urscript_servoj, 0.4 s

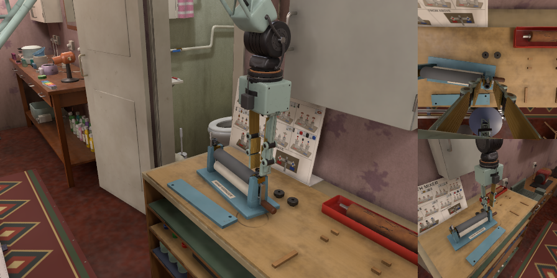R joints 4 37 103 0 40 6, 795 -54 162, 0 0 -100, -18 -98 0, 38. Torso joints 164. Base. Camera 151 -632 591, 58 72 -38, 78 -62 0
servoj([0.0695, 0.6505, 1.7945, -0.0017, 0.6918, 0.1080])
rq_move(199)
set_torso([0.164])
set_base([0.000, 0.000, 0.0000])

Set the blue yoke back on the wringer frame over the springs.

servoj([0.0612, 0.5728, 1.7694, 0.0044, 0.7967, 0.1956])
set_base([0.000, 0.000, -0.0003])
